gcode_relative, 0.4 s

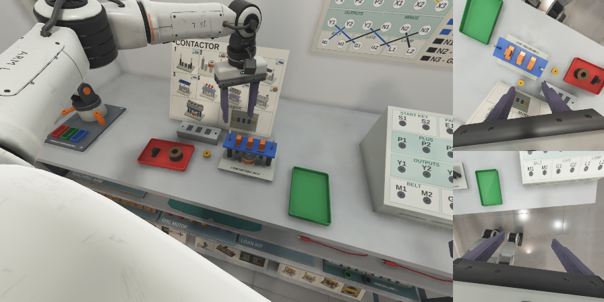R 350 -267 254, 0 0 -100, 0 -100 0, 128. L 577 244 143, 0 0 -100, -74 68 0, 71. Base. Head 29 49. Camera 138 38 533, 57 32 -76, 49 -87 0

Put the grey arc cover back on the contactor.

T2 G91 G1 X-4.0 Y95.1 Z-49.4 A0.1 B0.0 C38.6 S74.2
